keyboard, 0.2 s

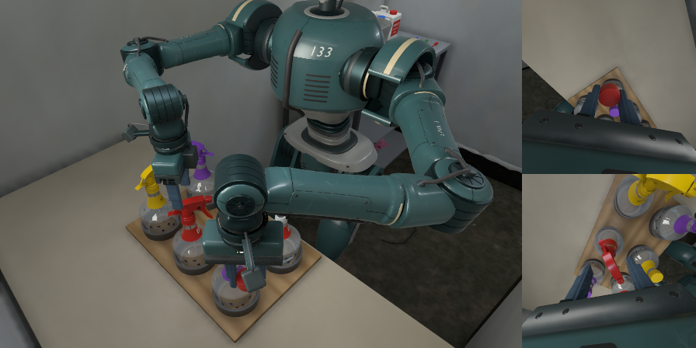R -174 507 533, -1 100 1, 6 -1 100, 60. L -29 498 317, 0 100 1, -100 0 4, 32. Base. Camera 748, -1 65 76, 100 1 0

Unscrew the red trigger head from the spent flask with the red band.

R> s2 L> a5 s20 e5 x32
